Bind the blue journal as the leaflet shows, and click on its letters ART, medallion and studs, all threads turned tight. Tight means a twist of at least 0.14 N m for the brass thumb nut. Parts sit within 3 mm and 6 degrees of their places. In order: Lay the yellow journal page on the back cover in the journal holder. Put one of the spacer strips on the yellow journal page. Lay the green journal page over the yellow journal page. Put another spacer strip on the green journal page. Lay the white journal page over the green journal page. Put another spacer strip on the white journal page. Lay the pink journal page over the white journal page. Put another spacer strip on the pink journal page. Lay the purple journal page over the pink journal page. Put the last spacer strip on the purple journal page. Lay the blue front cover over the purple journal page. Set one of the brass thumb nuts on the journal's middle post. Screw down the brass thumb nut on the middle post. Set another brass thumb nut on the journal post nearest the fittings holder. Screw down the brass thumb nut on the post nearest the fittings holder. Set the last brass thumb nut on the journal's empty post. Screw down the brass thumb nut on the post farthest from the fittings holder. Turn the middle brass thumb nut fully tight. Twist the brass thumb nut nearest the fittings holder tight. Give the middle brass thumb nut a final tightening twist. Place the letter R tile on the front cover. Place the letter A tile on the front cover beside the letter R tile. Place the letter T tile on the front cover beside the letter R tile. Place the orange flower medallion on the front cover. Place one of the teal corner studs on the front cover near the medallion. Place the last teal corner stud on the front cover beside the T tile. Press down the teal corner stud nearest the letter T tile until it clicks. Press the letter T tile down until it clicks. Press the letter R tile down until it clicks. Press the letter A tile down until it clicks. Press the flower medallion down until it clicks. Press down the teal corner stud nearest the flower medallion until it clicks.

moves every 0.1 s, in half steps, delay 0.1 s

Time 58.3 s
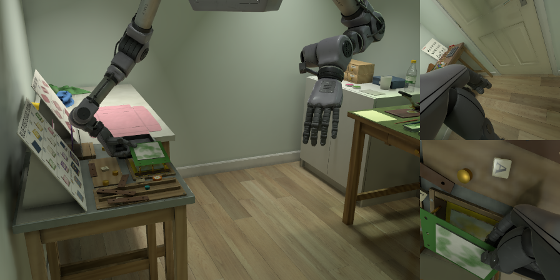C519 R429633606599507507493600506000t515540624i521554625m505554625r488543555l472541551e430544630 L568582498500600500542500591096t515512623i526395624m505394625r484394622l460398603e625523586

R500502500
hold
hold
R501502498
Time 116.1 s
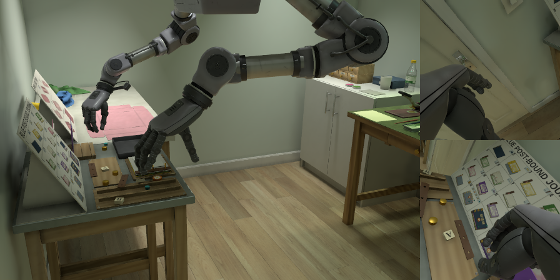C519 R391612613498600498443497418018t515530624i522563625m505563625r489540566l473538559e473528659 L479582451500600500594500535096t515512623i526395624m505394625r484394622l460398603e581523474

R425478543499530502500t500501500i500499500m500499500r500500501l500500501
R425480543499530502500t500502500m500499500r500500501l500500501
R424480544499530502500t501505498i500498499m500497499r500500499l500500499
R424482544502528501500t500501500i500499500m500500501r500500499l500499500
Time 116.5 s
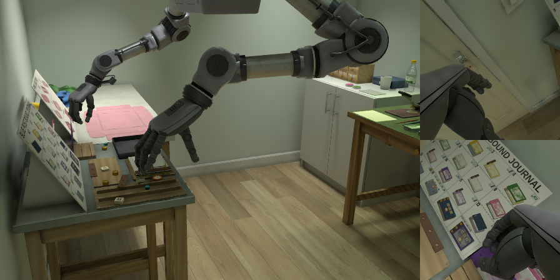C519 R374608623497600497426496433013t515533624i522561625m505561625r489540566l473538559e465527659 L479582451500600500594500535096t515512623i526395624m505394625r484394622l460398603e581523474

R425484543502528501500t500499500i500501500m500501500r500499500
R425486543499530502500i500501501r500500501l500500501
R422488545499530502500
R424490542499530502500
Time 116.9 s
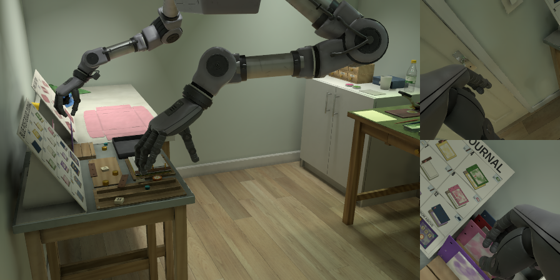C519 R360605631496600497415495448014t515532624i522562625m505562625r489540566l473537560e456530655 L479582451500600500594500535096t515512623i526395624m505394625r484394622l460398603e581523475

R428494539502528501500
R446496531502520501500
R467498518502512501500
R489500509502506501500
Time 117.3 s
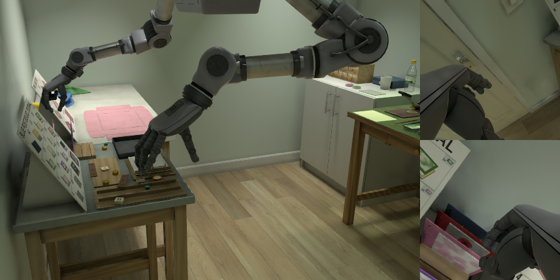C519 R346603639495600497407495464014t515532624i522561626m505562625r489540566l473538560e448533649 L479582451500600500594500535096t515512623i526395624m505394625r484394622l460398603e581523475

R497500500
R500502500500500500500
hold
hold
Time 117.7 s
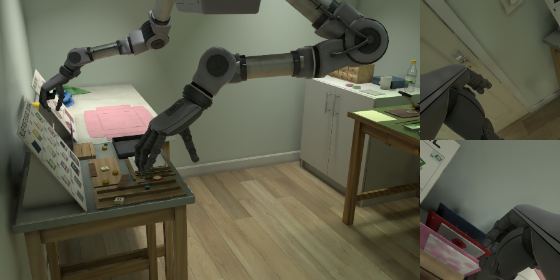C519 R345603640495600498406495465014t515532624i522561626m505562625r489540566l473538560e448533649 L479582451500600500594500535096t515512623i526395624m505394625r484394622l460398603e581523475

R498524499
R494548498
R493554495499500502500
R495550497
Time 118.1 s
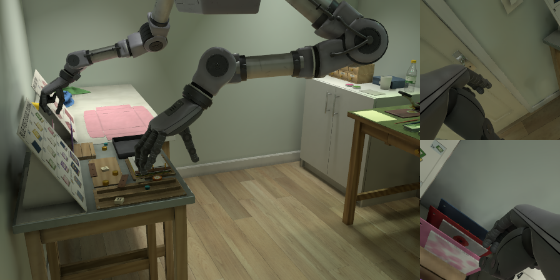C519 R344610639495600497406494465014t515532624i522561626m505562625r489540566l473538560e445537643 L479582451500600500594500535096t515512623i526395624m505394625r484394622l460398603e581523475

R497544498
R497538498
R497528500
R499518502
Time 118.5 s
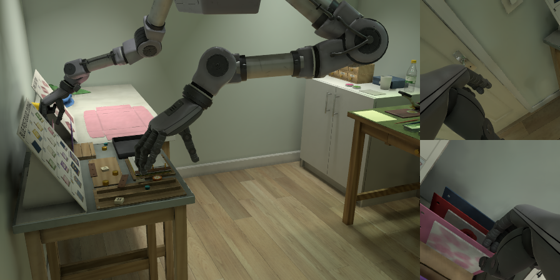C519 R344620639494600497406494465014t515532624i522561626m505562625r489540566l473538560e441540637 L479582451500600500594500535096t515512623i526395624m505394625r484394622l460398603e581523475

R500508500
hold
hold
Ri500498500m500499501
Rt500504501i499494500m500496501
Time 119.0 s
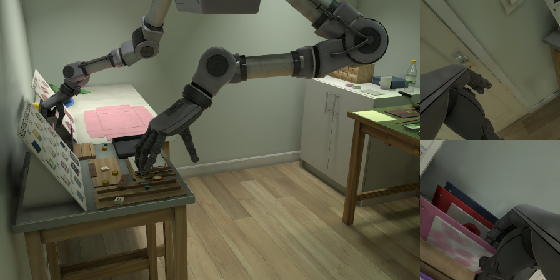C519 R344621639494600497406494465014t515532624i522561626m505562625r489540566l473538560e441540636 L479582451500600500594500535096t515512623i526395624m505394625r484394622l460398603e581523475

Rm500495500
Rt500504500i499494499m500494499
Rt500506500i499494500m500494500
Ri500499500m500495500
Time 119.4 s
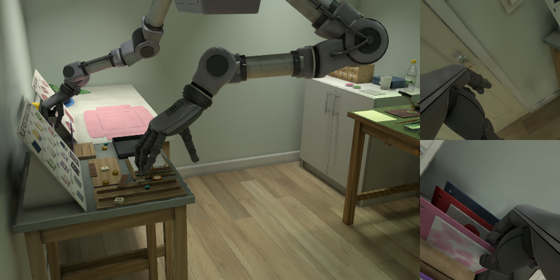C519 R344621639494600497406494465003t515537625i521555626m505555625r489540566l473538560e441540636 L479582451500600500594500535096t515512623i526395624m505394625r484394622l460398603e581523475

Rt500503500m500497500
Rt501509496i499493497m500496497r500500499l500500499
Rt502518492i499488495m500492494r500500497l500500497
Rt503525488i499485494m500488493
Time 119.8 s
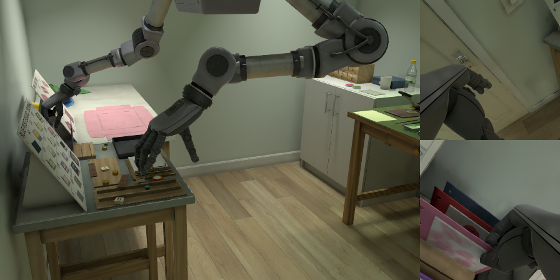C519 R344621639494600497406494465000t515539624i521554625m505554625r489540565l473538559e441540636 L479582451500600500594500535096t515512623i526395624m505394625r484394622l460398603e581523475

Rt503524489r500500497l500500497
R500498500r500500497l500500498
R502488501r500500497l500500498
R502472501502500501500r500500497l500500498
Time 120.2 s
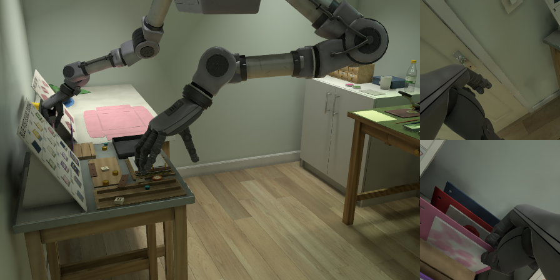C519 R344620639494600497406494465000t515540624i521553626m505554625r489540561l473538555e441540637 L479581451500600500594500535096t515512623i526395624m505394625r484394622l460398603e581523475

R502450504
R503434502r500501497l500501498
R505418503
R506408502
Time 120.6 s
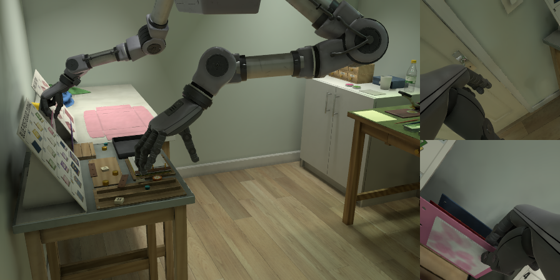C519 R345606639494600498406494465000t515540624i521554626m505553625r488541558l473538553e447535646 L479582451500600500594500535096t515512623i526395624m505394625r484394622l460398603e581523474

R505406503i499485494r500501499l500501498
R504410501
R504432501
R503458500r500501499l500501499
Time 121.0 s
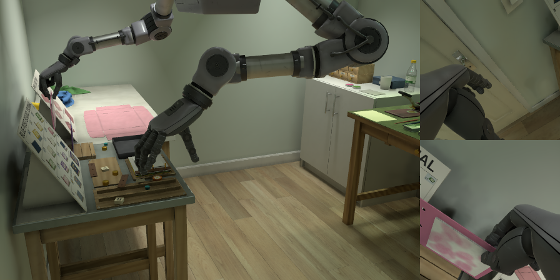C519 R346587640494600498406494465000t515540624i521553626m505553625r488542557l472539551e450523659 L479582451500600500594500535096t515512623i526395624m505394625r484394622l460398603e581523474

R501482498
R500494500
hold
hold
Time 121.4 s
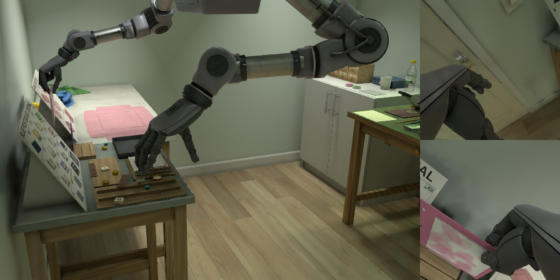C519 R346586640494600498406494465000t515540624i521553626m505553625r488543556l472540551e450520661 L479582451500600500594500535096t515512623i526395624m505394625r484394622l460398603e581523474

R509488526505502486500
R521478554512504472500
R535476569518506457500
R552486561522506445500
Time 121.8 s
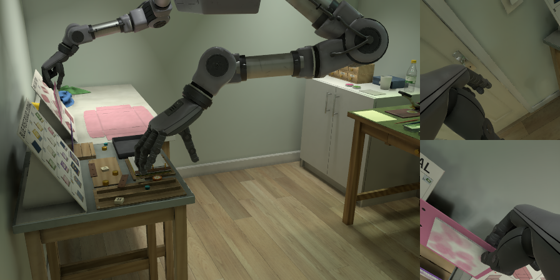C519 R353582651518598508407520469000t515540624i521553626m505553625r488543556l472540551e446513664 L479582451500600500594500535096t515512623i526395624m505394625r484394622l460398603e581523474

R568504539526506440500
R581526511526508440500
R593548483527508438500
R594560464524506441500
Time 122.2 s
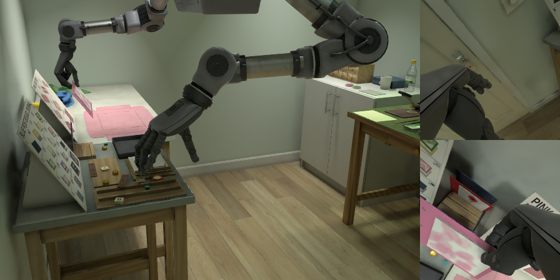C519 R369586654554582521421557480000t515540624i521553626m505553625r488543556l472540551e442523656 L479582451500600500594500535096t515512623i526395624m505394625r484394622l460398603e581523475

R596570448525506444500
R592570443523504450500
R585572435520504455500
R580574432517504458500
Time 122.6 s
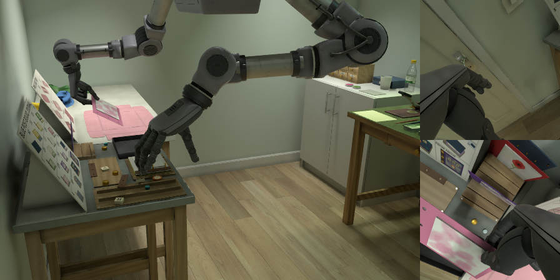C519 R393602641583548529450587496000t515540624i521553626m505553625r488543556l472540551e443542634 L479582451500600500594500535096t515512623i526395624m505394625r484394622l460398603e581523475

R578576425515504462500
R574576423513502468500
R570574419512502472500
R568574418511502474500
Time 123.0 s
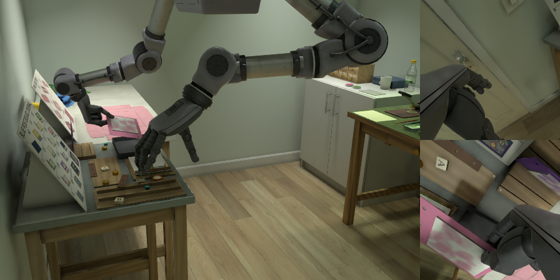C519 R407616627591527530470595506000t515540624i521553626m505553625r488543556l472540551e445552612 L479582451500600500594500535096t515512623i526395624m505394625r484394622l460398603e581523475

R565574419510502475500
R563572422511502478500
R546552442508500486500
R526530467503500492500
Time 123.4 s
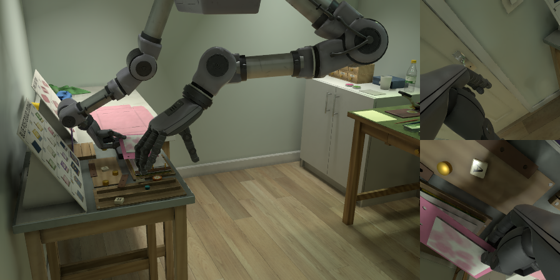C519 R421630610595509531487598513000t515540624i521553626m505553625r488543556l472540551e441553594 L479581451500600500594500535096t515512623i526395624m505394625r484394622l460398603e581523475

R511512488
hold
R502500501500500500500t504523490i499485493m500490495
R499500502
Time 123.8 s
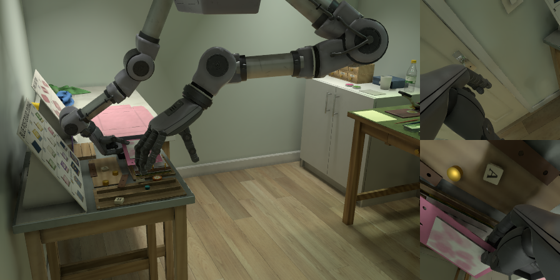C519 R422631609595508530487598513000t515540624i521553626m505553625r488543556l472540551e441553593 L479582451500600500594500535096t515512623i526395624m505394625r484394622l460398603e581523475

hold
hold
R509500494
R518502488500498497500
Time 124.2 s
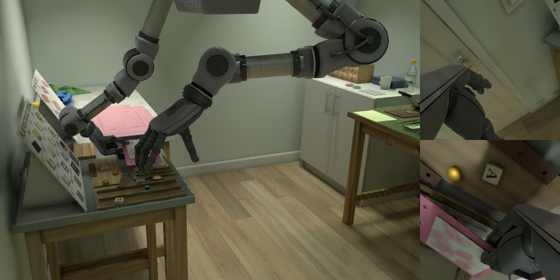C519 R422631609595508530487598513000t515540624i521553626m505553625r488543556l472540551e441553593 L479582451500600500594500535096t515512623i526395624m505394625r484394622l460398603e581523475

R527504482
R528504481498496496500
R526502484
R518502488500498497500
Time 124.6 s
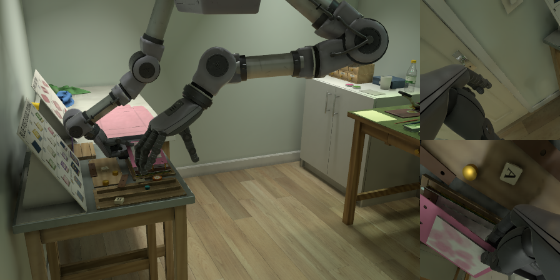C519 R428631605594506533489599512000t515540624i521553626m505553625r488543556l472540551e447555591 L479582451500600500594500535096t515512623i526395624m505394625r484394622l460398603e581523475

R509500494
R502500497
hold
hold
R500504500
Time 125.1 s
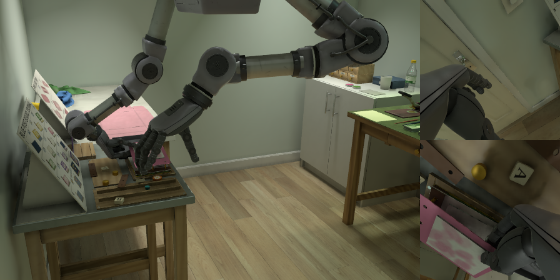C519 R429632605594506533490599512000t515540624i521553626m505553625r488543556l472540551e448556591 L479582451500600500594500535096t515512623i526395624m505394625r484394622l460398603e581523475

R500508500
R500508500
R500506500503500502500
R500500497509500504500
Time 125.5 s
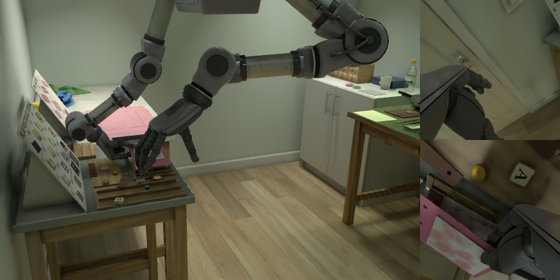C519 R429633605594506533490599512000t515540624i521553626m505553625r488543556l472540551e447555590 L479582451500600500594500535096t515512623i526395624m505394625r484394622l460398603e581523475

R502496497514500505500
R502496497509500504500
hold
hold
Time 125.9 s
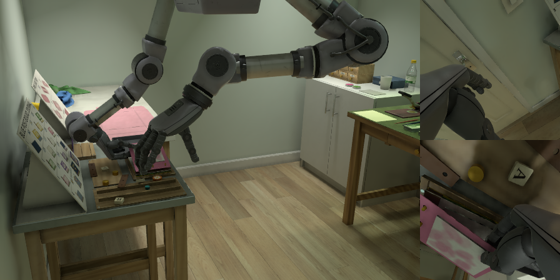C519 R429633604594507533486597519000t515540624i521553626m505553625r488543556l472540551e449556589 L479582451500600500594500535096t515512623i526395624m505394625r484394622l460398603e581523475

hold
hold
R500500497507498505500t503517493i499488495m500492496
R501500496509498511500t501506498i500496499m500497499
R501504496497494518500t500499500i500501500m500501500
